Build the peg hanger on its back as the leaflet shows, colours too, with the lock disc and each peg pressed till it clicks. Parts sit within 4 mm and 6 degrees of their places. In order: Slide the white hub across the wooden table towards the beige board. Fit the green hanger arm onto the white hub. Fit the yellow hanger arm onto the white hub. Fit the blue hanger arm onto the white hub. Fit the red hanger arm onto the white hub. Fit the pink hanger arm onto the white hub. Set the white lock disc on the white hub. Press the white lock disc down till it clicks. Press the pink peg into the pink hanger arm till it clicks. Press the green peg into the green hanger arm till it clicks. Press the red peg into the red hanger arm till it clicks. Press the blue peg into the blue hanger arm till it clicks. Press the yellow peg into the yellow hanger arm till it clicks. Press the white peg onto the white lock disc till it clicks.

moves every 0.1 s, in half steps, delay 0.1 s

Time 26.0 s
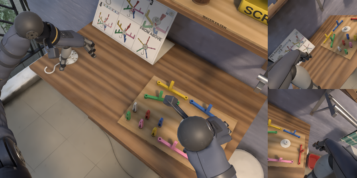C556 R557669320500600500583500556096t515488623i521606624m504606625r487607622l472604602e566642233 L459667388500600500417500444096t515512623i521394624m504394625r487393622l472396602e387676359

hold
B500500494
B500500479
R501500498 L502500499 B500500460
L505498496 B500500448
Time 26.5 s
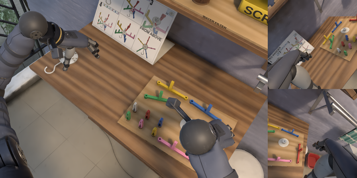C556 R562669314500600500586500551096t515488623i521606624m504606625r487607622l472604602e565642227 L468667387500600500414500449096t515512623i521394624m504394625r487393622l472396602e394676362

L507498496 B500500448
B500500460
L496500501 B500500479
hold
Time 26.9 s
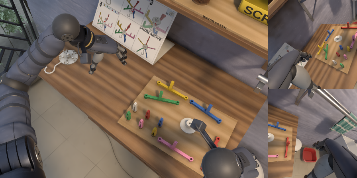C556 R571669298500600500592500540096t515488623i521606624m504606625r487607622l472604602e564642212 L487667382500600500409500460096t515512623i521394624m504394625r487393622l472396602e409675367

R495498506 L493502504
hold
hold
hold
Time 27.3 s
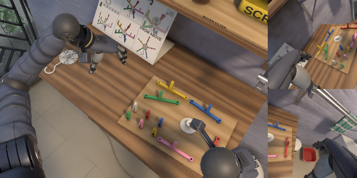C556 R570669300500600500591500540096t515488623i521606624m504606625r487607622l472604602e563642213 L485667383500600500409500459096t515512623i521394624m504394625r487393622l472396602e409676367

hold
hold
hold
hold
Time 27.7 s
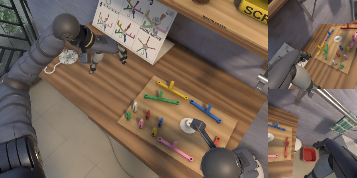C556 R570669300500600500591500541096t515488623i521606624m504606625r487607622l472604602e564642213 L485667383500600500409500459096t515512623i521394624m504394625r487393622l472396602e409676367

Li501500500r500513502l500503502
Li502500500m501500500r501546492l502524507
Li502500500m502500500r502561468l506556494
Lr502549450l507560465
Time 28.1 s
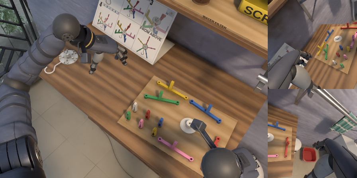C556 R570669299500600500591500540096t515488623i521606624m504606625r487607622l472604602e564642213 L486667383500600500409500459096t515512623i522395624m505394625r488426619l473412608e409676367

Lr502521458l504537454
Ll501508467
Ll500499486
Lt501498501i498503501m498502500r500500495l501499495
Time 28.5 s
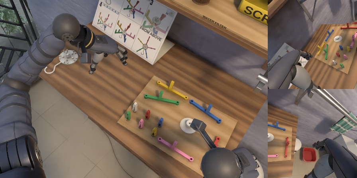C556 R570669299500600500591500540096t515488623i521606624m504606625r487607622l472604602e564642213 L486667383500600500409500459096t515512623i523394624m506394625r490461570l478461563e409676367

Lt500482501i498507501m498517500l501500497
Lt499471502i499520504m498523501
Lt499466500i500523503m499520501
Lt500477499i500523501m500517500
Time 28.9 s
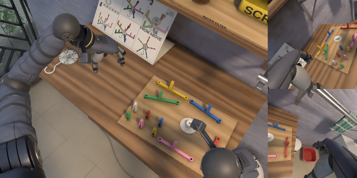C556 R570669299500600500591500540096t515488623i521606624m504606625r487607622l472604602e564642213 L486667383500600500409500459056t514485625i522413628m504415626r490461567l479461560e409676367

Li500516499m500516499
Li499512498m500515499
Li499508498
hold
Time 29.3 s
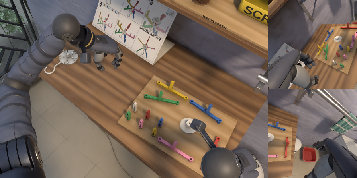C556 R570669299500600500591500540096t515488623i521606624m504606625r487607622l472604602e564642213 L486667383500600500409500459026t515473624i521432626m504433625r490461567l479461560e409676367

hold
hold
L486512517
L469524537500498500500e486528483
L453540558500494500500e475536474
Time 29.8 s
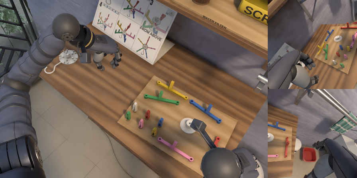C556 R570669299500600500591500540096t515488623i521606624m504606625r487607622l472604602e564642213 L485668384500600500409500459024t515473624i521433626m504434625r490461567l479461560e409677366

L439550575502490499500e477544467
L432558584501486498500e483552464
L430562586501484498500
L428568587502484499500
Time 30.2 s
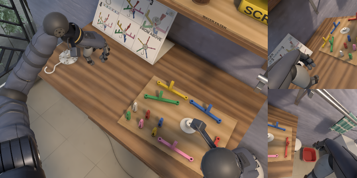C556 R570669299500600500591500540096t515488623i521606624m504606625r487607622l472604602e564642213 L473678399501600500412501453024t515473624i521433626m504434625r490461567l479461560e405687360

L428568587502484499500
L430570586502482499500
L430572586502482499500
L432574586504482499500
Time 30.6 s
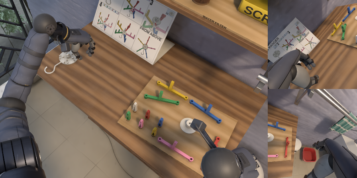C556 R570669299500600500591500540096t515488623i521606624m504606625r487607622l472604602e564642213 L456694420502600501419502441024t515473624i521433626m504434625r490461567l479461560e402694353

L432574586504484499500
L434576585504484499500
L435574583504486499500
L438572578502488499500
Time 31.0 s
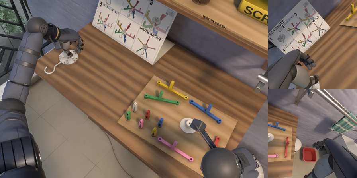C556 R570669299500600500591500540096t515488623i521606624m504606625r487607622l472604602e564642213 L443709436504600502425504433024t515473624i521433626m504434625r490461567l479461560e403695353

L445566571502490499500
L457554557502492501500
L471538540
L486516521502498501500
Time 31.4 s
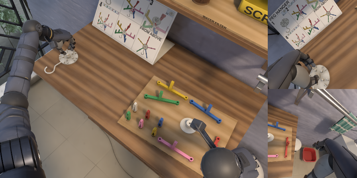C556 R570669300500600500591500540096t515488623i521606624m504606625r487607622l472604602e564642213 L430724452504600502431504428024t515473624i521433626m504434625r490461567l479461560e406690358

hold
hold
hold
L500500500
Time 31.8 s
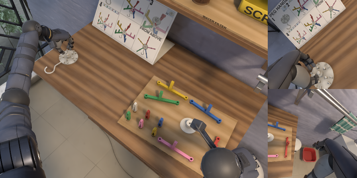C556 R570669299500600500591500540096t515488623i521606624m504606625r487607622l472604602e564642213 L429725453503600503431505428024t515473624i521433626m504434625r490461567l479461560e406690359

hold
L502508499
L503520497502500499500
L503528497
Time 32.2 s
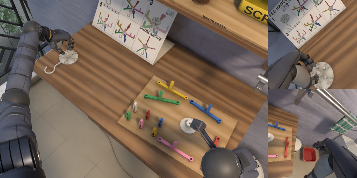C556 R570669299500600500591500540096t515488623i521606624m504606625r487607622l472604602e563642213 L429727453503600504431505428024t515473624i521433626m504434625r490461567l479461560e406690359

L501528498
L502522499
L500514500
L500506500
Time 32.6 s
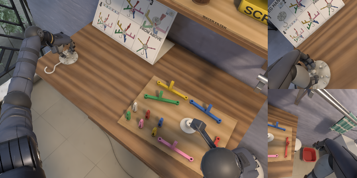C556 R570669300500600500591500540096t515488623i521606624m504606625r487607622l472604602e563642213 L430732453503600504431505428024t515473624i521433626m504434625r490461567l479461560e407692357

hold
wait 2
Lt500494500i501503500m500503500
hold
Lt500494500i501503500m500503500
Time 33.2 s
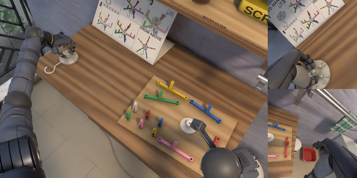C556 R570669299500600500591500540096t515488623i521606624m504606625r487607622l472604602e563642213 L430733453504600504431505428022t515472624i521434626m504435625r490461567l479461560e408693357

Lt500496500i500503500m500503500
Li500503500m500503500
L500500500i500503500m500503500
Li500503500m500503500
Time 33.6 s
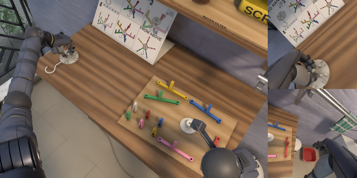C556 R570669299500600500591500540096t515488623i521606624m504606625r487607622l472604602e563642213 L430733453504600504431505428011t515466624i522439626m504440626r490461567l479461560e408693357

Lt500498500i500503500m500503500
Lt499496500i500503500
Lt499495499m501503500
Lt499494499i499503500
Lt500494498m501503500
L501502498t500496499i499503500m500504500
L510502491t500499499i499504499
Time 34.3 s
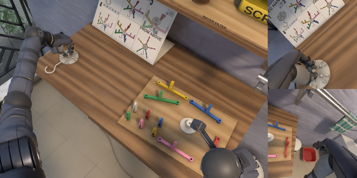C556 R570669299500600500591500540096t515488623i521606624m504606625r487607622l472604602e563642213 L430732453504600504431506428007t515463624i521441627m504441627r490461567l479461560e408692358

L520504483499498498500
L528504477
L534502473498498501500
L539502471498496501500
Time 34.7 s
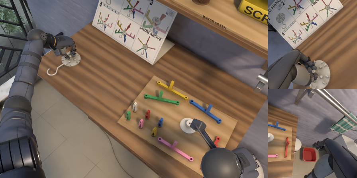C556 R570669299500600500591500540096t515488623i521606624m504606625r487607622l472604602e564642213 L435732449504600504432506427007t514466624i520443626m504443627r490461567l479461560e407697354

L543502470
L546502465500496500500
L548502464500496500500e497522476
L548502464500496500500
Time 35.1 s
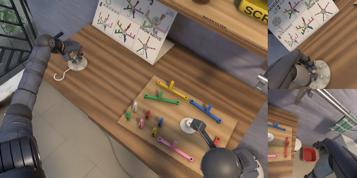C556 R570669299500600500591500540096t515488623i521606624m504606625r487607622l472604602e563642213 L444732442503600505435506425007t514466624i520444626m504443627r490461567l479461560e407703349

L550502464498496501500
L549502462498496501500
L551502461499496498500
L550502464499496498500
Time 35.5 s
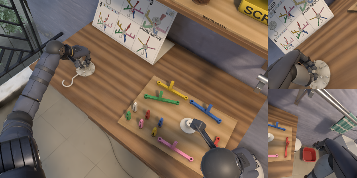C556 R570669299500600500591500540096t515488623i521606624m504606625r487607622l472604602e563642213 L455732434503600505437506423007t514466624i520444626m504443627r490461567l479461560e408707344

L548502464500496500500
L544502468500496500500
L543502468498496501500
L541502471498496501500
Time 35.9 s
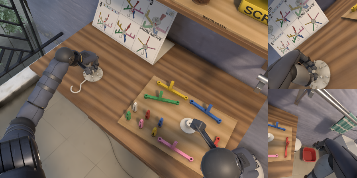C556 R570669299500600500591500540096t515488623i521606624m504606625r487607622l472604602e564642213 L464732427503600505440505421007t514466624i520444626m504443627r490461567l479461560e410710341

L538502474
L531502478499498498500
L525502480499498498500
L515502489500498500500
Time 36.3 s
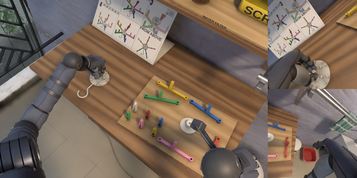C556 R570669299500600500591500540096t515488623i521606624m504606625r487607622l472604602e564642213 L471732422503600505441506419007t514466624i520444626m504443627r490461567l479461560e412713340

L505502496
hold
hold
Lt501507500i500497500m500497500
Lt503506500i499497500
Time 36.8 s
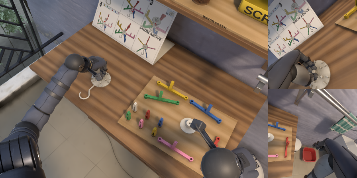C556 R570669299500600500591500540096t515488623i521606624m504606625r487607622l472604602e564642213 L472732421503600505442506419007t514466624i520444626m504443627r490461567l479461560e413713339

Lt504507500
Lt501507500i499497500m501497500
Lt498503500i499497500m501497500
Li500497500m500496500
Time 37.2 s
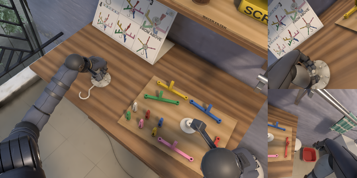C556 R570669299500600500591500540096t515488623i521606624m504606625r487607622l472604602e564642213 L472733421503600505442506419019t517474624i519441626m504439627r490461567l479461560e413713339

Lt498499500i501497500m499496500
Li501497500
Li501497500m500497499
Li501497500m500497499
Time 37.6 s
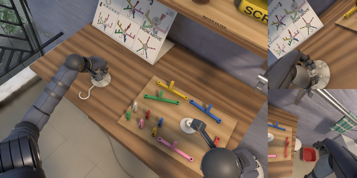C556 R570669299500600500591500540096t515488623i521606624m504606625r487607622l472604602e564642213 L472733421503600505442506419024t515474624i520436626m504435627r490461567l479461560e413713339

Li501497500
Lm500499499
L500498500i500498500
L500490500
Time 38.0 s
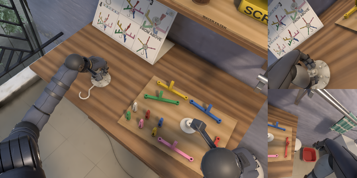C556 R570669299500600500591500540096t515488623i521606624m504606625r487607622l472604602e564642213 L472733422503600505442506419026t515474624i521434626m504433626r490461567l479461560e413713339

L500480500
L500464500
L500452500
L500464500
